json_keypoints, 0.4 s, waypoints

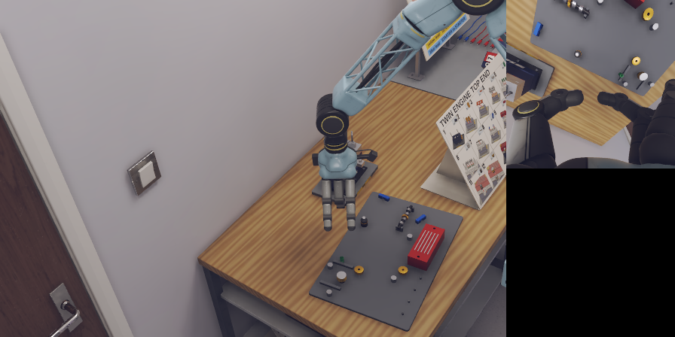R 663 156 161, -3 -1 -100, -56 83 1, 22, tips 0 -24 158, 30 124 157, 0 21 160, -30 124 157. Camera -174 1180 1424, 58 -50 -65, -73 -66 -14
{"arm": {"points": [665.9, 157.1, 280.6, 674.6, 138.5, 160.6, 651.1, 173.1, 160.8], "thumb": [0.0, -23.8, 157.6], "index": [30.3, 124.4, 157.1], "middle": [0.0, 21.3, 159.9], "ring": [-30.3, 124.4, 157.3]}}

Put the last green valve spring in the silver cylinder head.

{"arm": {"points": [635.2, 203.1, 243.7, 648.4, 193.1, 123.1, 610.8, 211.5, 124.7], "thumb": [0.0, -23.7, 157.7], "index": [30.3, 124.6, 157.5], "middle": [0.0, 21.5, 159.8], "ring": [-30.3, 124.3, 157.7]}}
